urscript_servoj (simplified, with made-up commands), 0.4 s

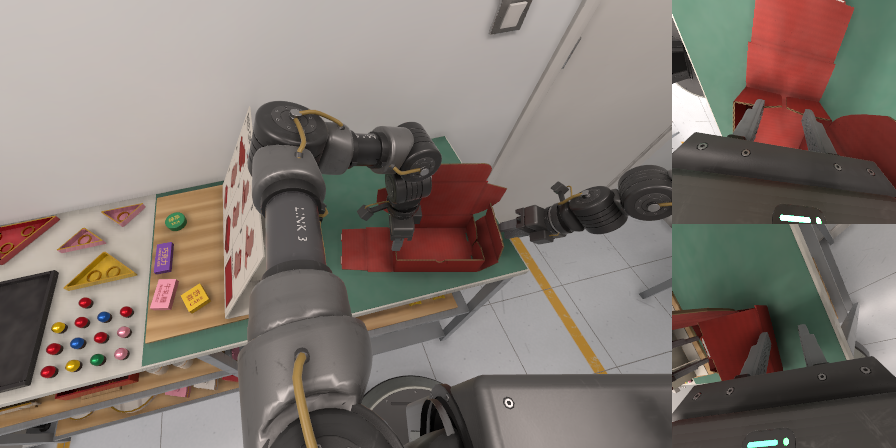R joints 78 40 -112 104 -28 -15 -32, 524 -155 58, 28 48 -83, -2 -87 -50, 40. L joints 86 15 -111 91 -67 -4 75, 510 122 71, 1 -1 -100, 100 -2 1, 54. Torso joints 817. Base. Camera 101 247 766, 54 3 -84, 0 -100 -3
right: servoj([1.3531, 0.6991, -1.9576, 1.8144, -0.4886, -0.2532, -0.5629])
right: rq_move(163)
left: servoj([1.5049, 0.2592, -1.9430, 1.5909, -1.1732, -0.0774, 1.3094])
left: rq_move(131)
set_torso([0.817])
set_base([0.000, 0.000, 0.0000])

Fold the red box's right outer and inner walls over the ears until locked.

right: servoj([1.2572, 0.7047, -1.9070, 1.8915, -0.2695, -0.4797, -0.6316])
right: rq_move(162)
left: servoj([1.4798, 0.2530, -1.9586, 1.5437, -1.1542, -0.0704, 1.2708])
left: rq_move(125)
set_torso([0.816])
set_base([0.000, 0.000, -0.0002])
